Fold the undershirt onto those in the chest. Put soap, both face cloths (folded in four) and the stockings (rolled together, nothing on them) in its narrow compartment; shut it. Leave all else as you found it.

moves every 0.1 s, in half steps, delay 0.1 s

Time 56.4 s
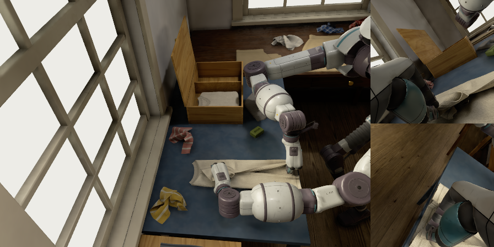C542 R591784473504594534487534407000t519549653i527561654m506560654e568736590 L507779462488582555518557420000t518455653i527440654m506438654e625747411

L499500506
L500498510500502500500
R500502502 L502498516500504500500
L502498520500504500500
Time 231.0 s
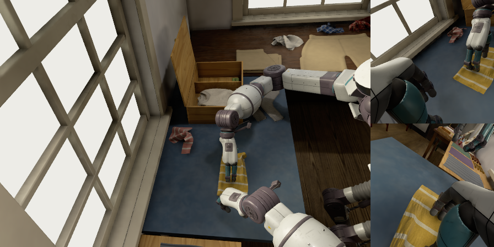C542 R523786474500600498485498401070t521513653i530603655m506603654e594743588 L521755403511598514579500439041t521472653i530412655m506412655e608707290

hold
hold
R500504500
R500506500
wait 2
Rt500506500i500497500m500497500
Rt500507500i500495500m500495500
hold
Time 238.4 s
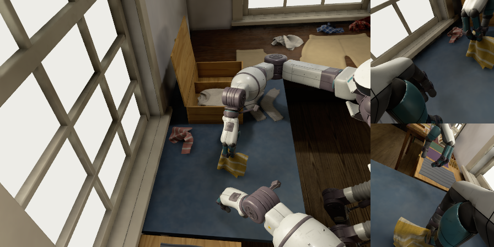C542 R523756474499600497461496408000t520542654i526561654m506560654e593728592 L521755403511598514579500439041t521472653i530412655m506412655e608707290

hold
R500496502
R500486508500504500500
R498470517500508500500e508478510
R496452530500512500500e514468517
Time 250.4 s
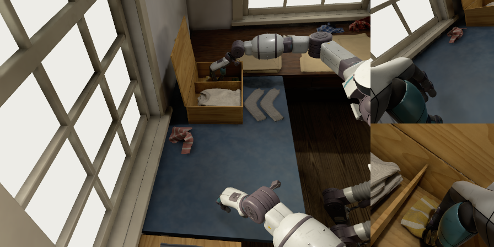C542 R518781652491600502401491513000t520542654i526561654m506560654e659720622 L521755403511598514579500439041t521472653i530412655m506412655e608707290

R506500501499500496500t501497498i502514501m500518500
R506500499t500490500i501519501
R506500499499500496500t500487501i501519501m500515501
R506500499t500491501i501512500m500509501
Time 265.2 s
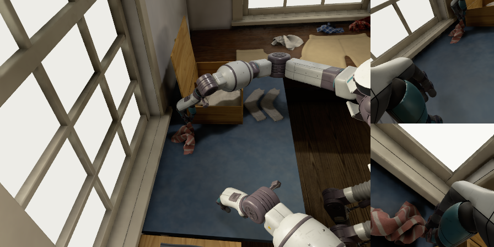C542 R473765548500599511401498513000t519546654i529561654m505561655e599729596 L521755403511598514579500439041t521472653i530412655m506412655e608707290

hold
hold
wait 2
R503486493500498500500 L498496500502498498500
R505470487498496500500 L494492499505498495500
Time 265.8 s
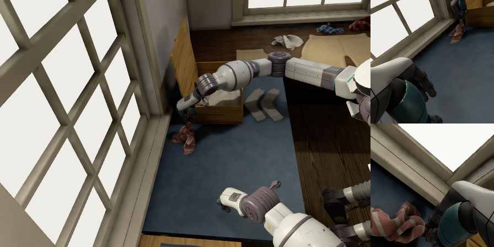C542 R473765548500599511401498514000t519546654i529561654m506561655e599728597 L521755403511598514579500439041t521472653i530412655m506412655e608707290

R509448477498492498500 L487486499510498490500
R512434473498490498500 L485484499513498487500
R515420464496488499500t503516495i500490496e489470496 L484480500515496482500
R517416457496488499500t503514496i500491497e487464495 L482480500515496482500
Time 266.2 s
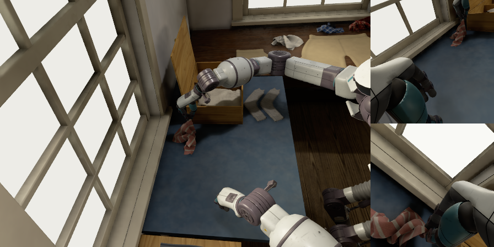C542 R475756544500600510400499509000t519546654i529561654m506561655e598725597 L519752403517597520580499440041t521472653i530412655m506412655e607707290

R518414451495488497500e484464491 L480478500516496482500
R517416445496488499500e481466488 L480480502516496482500
R518422443496486499500t503516495i499490496e478470484 L480482502516494482500
R520426440496486499500t503514496i499491497e480470486 L480484502516494480500
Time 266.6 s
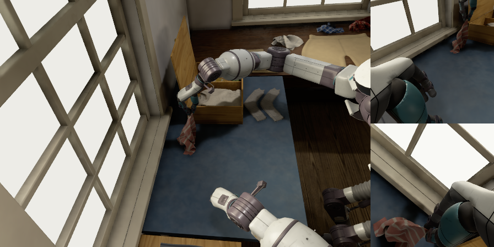C542 R479739535499600507400499500000t520546654i530561655m506561655e595718595 L516748404528591530581495442041t521472653i530412655m506412655e604707292

R521428438496486499500 L482484500516494480500
R522428432496486499500 L482484502516492482500
R523434427496486499500 L480486502516492482500
R522436425495488497500 L480488504516492482500
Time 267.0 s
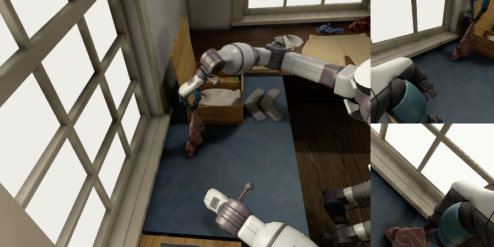C542 R483725522499600504400500491000t520546654i531561654m506561655e591713592 L513744405538583541582490444041t521472653i530412655m506412655e601708293

R522440423495488497500 L480488504516492482500
R520444422496486499500e471470470 L483490506516492482500e489500507
R519448418496486499500 L483490506516492482500
R518450416498486500500 L483488508516490482500
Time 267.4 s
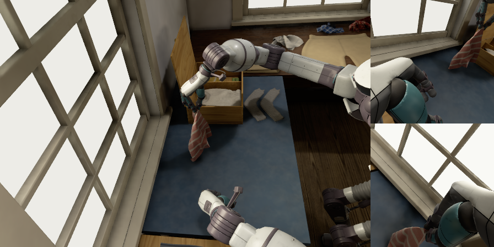C542 R487713506500600501402500482000t520546654i531561654m506561655e585708586 L509741406546572552584485447041t521472653i530412655m506412655e598709295

R517456412498486500500 L483492508516490482500
R515462411498486500500 L483494508516490482500
R512466413498486498500e464472451 L483494508515490482500
R508470418500486498500 L486492509513490485500
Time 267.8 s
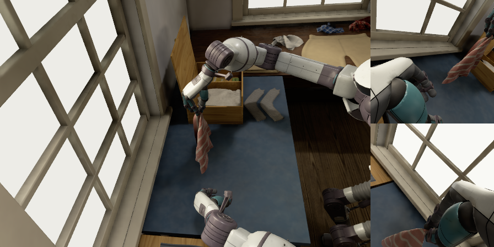C542 R491703489500600500404500472000t519546654i531560654m506561655e578703578 L506739408551559563585480451041t521472653i530412655m506412655e596710296

R507476429500488500500 L488494509512492487500
R507484439500490500500 L491496506510492490500
R505488456498494500500 L493498506508494492500
R503492469498496500500 L495498505505496495500
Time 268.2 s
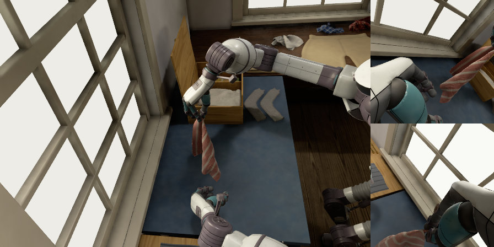C542 R492698474500600500407500464000t519546654i531560654m506561655e572699569 L503737410552549570585475454041t521472653i530412655m506412655e594711297

L497500503503498497500
R499500496
hold
R500500500
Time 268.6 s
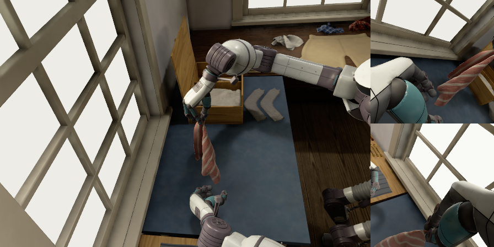C542 R493697470500600500407500462000t519546654i531560654m506561655e570698566 L503737411552545573585474455041t521472653i530412655m506412655e594711297

hold
hold
hold
hold
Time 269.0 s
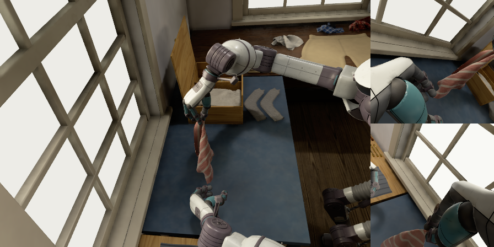C542 R493697470500600500407500462000t519546654i531560654m506561655e570698566 L503737411552545573586474455041t521472653i530412655m506412655e594711297

hold
hold
hold
hold
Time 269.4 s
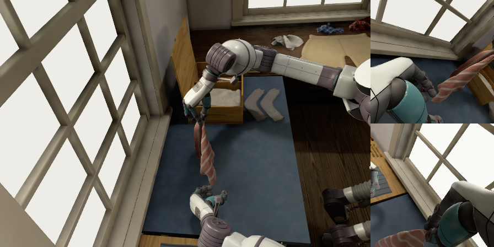C542 R493697470500600500407500462000t519546654i531560654m506561655e570698566 L503737411552545573586474455041t521472653i530412655m506412655e594711297

hold
hold
hold
hold
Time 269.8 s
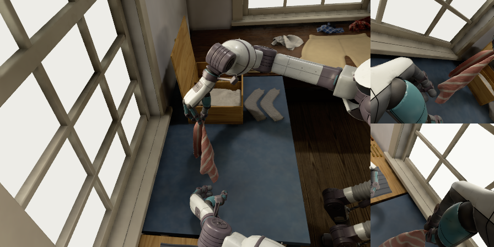C542 R493697470500600500407500462000t519546654i531560654m506561655e570698566 L503737411552545573586474455041t521472653i530412655m506412655e594711297

hold
hold
hold
hold
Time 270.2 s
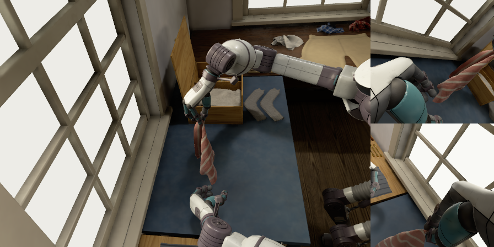C542 R493697470500600500407500462000t519546654i531560654m506561655e570698566 L503737411552545573586474455041t521472653i530412655m506412655e594711297

hold
hold
hold
hold
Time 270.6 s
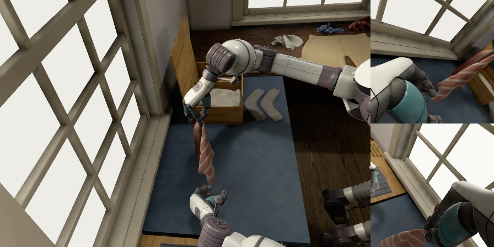C542 R493697470500600500407500462000t519546654i531560654m506561655e570698566 L503737411552545573586474455041t521472653i530412655m506412655e594711297

hold
hold
hold
hold
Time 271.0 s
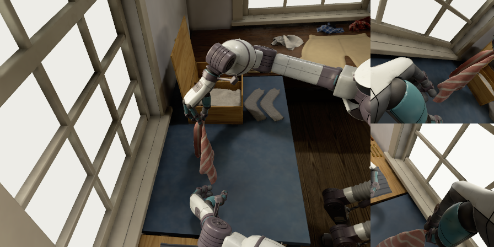C542 R493697470500600500407500462000t519546654i531560654m506561655e570698566 L503737411552545573586474455041t521472653i530412655m506412655e594711297

hold
hold
hold
hold
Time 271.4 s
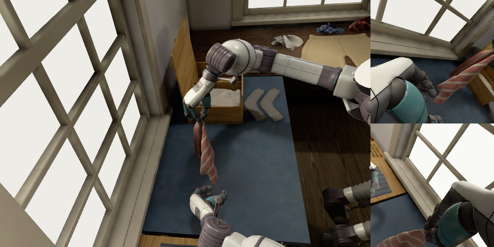C542 R493697470500600500407500462000t519546654i531560654m506561655e570698566 L503737411552545573586474455041t521472653i530412655m506412655e594711297

hold
hold
hold
hold
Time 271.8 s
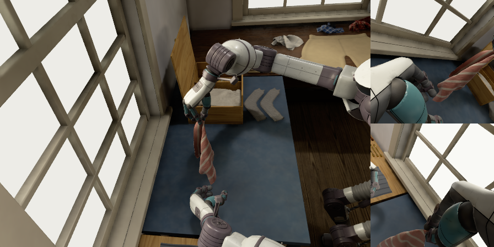C542 R493697470500600500407500462000t519546654i531560654m506561655e570698566 L503737411552545573586474455041t521472653i530412655m506412655e594711297

hold
hold
hold
hold
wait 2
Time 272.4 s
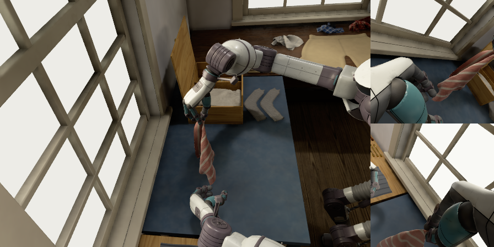C542 R493697470500600500407500462000t519546654i531560654m506561655e570698566 L503737411552545573586474455041t521472653i530412655m506412655e594711297

hold
hold
hold
hold
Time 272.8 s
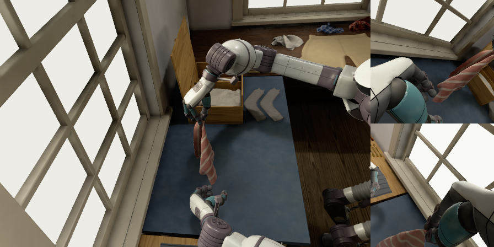C542 R493697470500600500407500462000t519546654i531560654m506561655e570698566 L503737411552545573586474455041t521472653i530412655m506412655e594711297

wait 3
R500498500500494500500 L498500502500500498500t500501500i500499500m500498500
R500496500500490500500 Lt500504500i500496500m500496500
R500492500500484500500 L495502505501500496500
R500490500500478500500 L493502504501498496500
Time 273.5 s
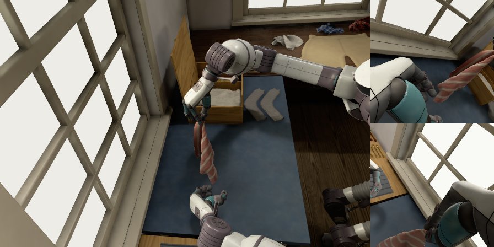C542 R493697470500600500409500459000t519546654i531560654m506561655e570699566 L503737411552545572585474455043t521473653i530411655m506410655e594711298

R500488500500474500500 L491502506503498495500
R498488500500472500500 L491502506503498495500
R500486500500470500500e497496495 L492502508503498493500
R500486500500468500500 L492502508501498494500
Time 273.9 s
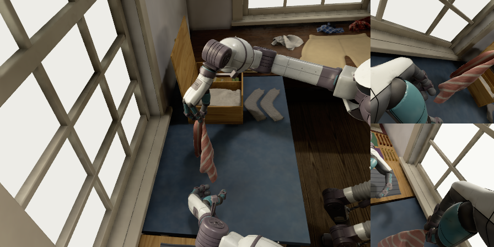C542 R493695470500600500417500444000t519546654i531560654m506561655e570700565 L501737412553542574585471455048t521476653i530408655m506408655e592712299

R500486500498470500500 L492502508501500494500
R500488498498470500500 L491502506503500495500
R498488500500470500500 L489502507503498493500
R498486500500470498500 L489502507503498493500
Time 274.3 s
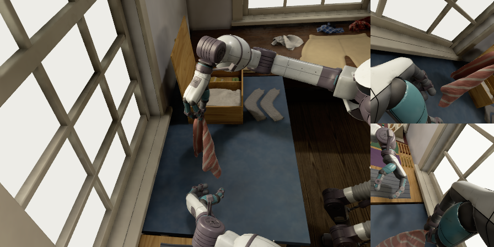C542 R493692470499600500431500428000t519546654i531560654m506561655e569700564 L500737414554539574584468455048t521476653i530408655m506408655e590712300

R500486500500470498500 L491502506503498493500
R500486500500470500500 L491504506501498496500
R500488500500470500500 L491504506501498496500
R500486500500470500500 L492502508503498493500
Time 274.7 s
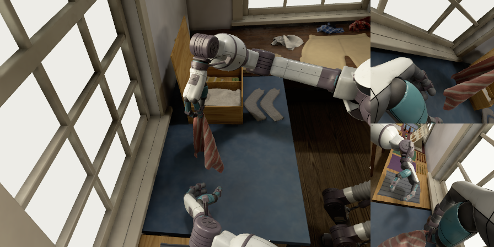C542 R493690470500600500448500415000t519546654i531560654m506561655e567700561 L498738415555535576583465456048t521476653i530408655m506408655e588713302

R500488500500470500500 L492502508503498493500
R500488498500470500500e491490479 L492502508503498493500
R500486500500470500500 L491502506501498496500
R500484500500472498500 L491502506501498496500e491494506
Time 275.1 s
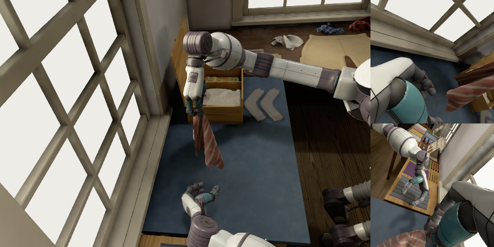C542 R493687470500600500467500406000t519546654i531560654m506561655e565699556 L496738417555532577582462457048t521476653i530408655m506408655e586714303

R500488500500474498500 L491502506501498496500
R498490500500478500500 L493502506503498495500
R498494500500484500500 L495502503501498496500
R500494500502488500500
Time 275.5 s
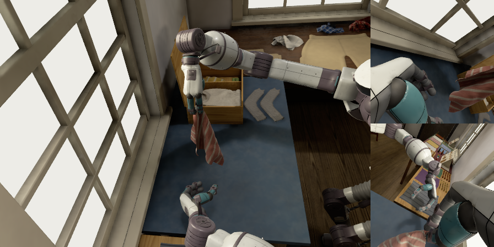C542 R492684470500600500485500401000t518546654i530560654m506561655e563697552 L494738418555529578581460457048t521476653i530408655m506408655e584713304

R502498500
hold
R500502500500500500500
hold
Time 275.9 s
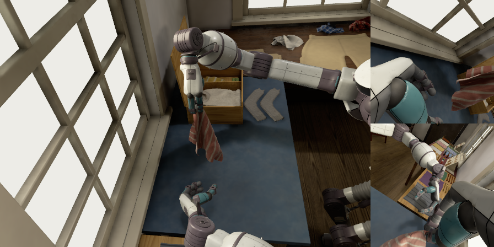C542 R493684470500600500490500401000t518546654i530560654m506561655e562696550 L494738418555529578581459458048t521476653i530408655m506408655e584713304

hold
hold
hold
hold
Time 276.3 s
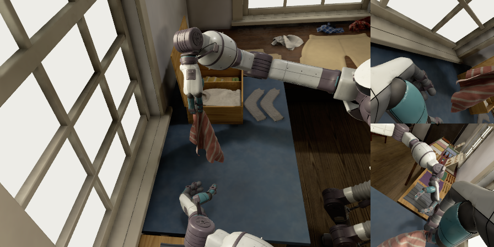C542 R492684470500600500490500400000t518546654i530560654m506561655e562696550 L494738418555529578581459458048t521476653i530408655m506408655e584713304

hold
hold
hold
hold
